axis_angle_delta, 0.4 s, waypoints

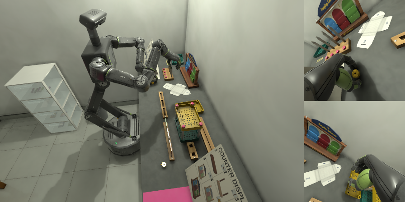R 572 -118 299, 4 1 -100, 100 -1 4, 26, tips 15 26 124, 21 67 125, 4 67 125, -13 68 122, -28 70 109. L 406 91 16, 0 0 -100, -97 -26 0, 41, tips 15 -19 124, 23 -75 125, 6 -75 125, -10 -40 66, -22 -39 60. Base. Camera 372 -1116 925, 0 72 -69, 99 -8 -8

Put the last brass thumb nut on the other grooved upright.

right position: 0.0 0.0 0.0; rotation: -0.70 -0.71 -0.04 0.1; thumb: 0.0 0.0 0.0; index: 0.0 0.0 0.0; middle: 0.0 0.1 0.0; ring: 0.0 0.0 0.0; little: 0.0 -0.1 0.0
left position: 0.0 0.0 0.0; gripper: 2.7; thumb: 0.0 -0.7 0.0; index: 0.0 0.7 0.0; middle: 0.0 0.9 0.0; ring: 0.0 0.0 0.0; little: 0.0 0.0 0.0
base: 0.0 0.0 0.0
